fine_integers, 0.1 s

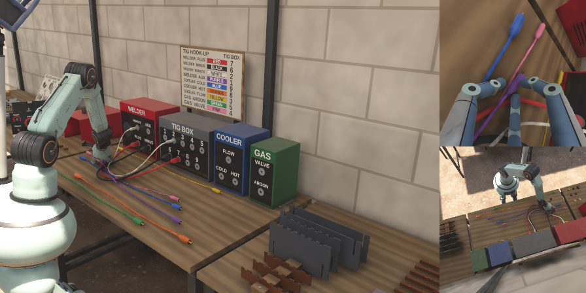R 446 412 22, 28 61 -74, 94 -2 34, 28, tips 0 -22 147, 19 11 147, -15 15 146. Base. Camera -529 -1393 782, 68 66 -33, 70 -71 1
44553,41191,2184,-18370,-20331,-10080,2782,0,-2203,14684,1934,1119,14670,-1535,1484,14570,0,0,0

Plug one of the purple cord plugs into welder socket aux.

44472,41314,1873,-18373,-20324,-9981,3005,0,-2223,14690,1909,1093,14682,-2337,775,14670,-6,3,1
